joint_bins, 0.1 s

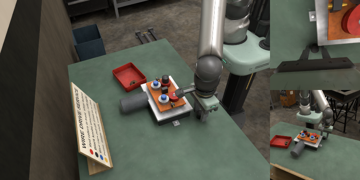R joints -27 40 24 99 -21 46 60, 425 375 18, 0 0 -100, 0 -100 0, 39. Torso joints 504. Camera 727 765 648, -13 -69 -71, -95 30 -12

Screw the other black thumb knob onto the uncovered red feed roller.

128 128 128 128 128 128 128 0 128
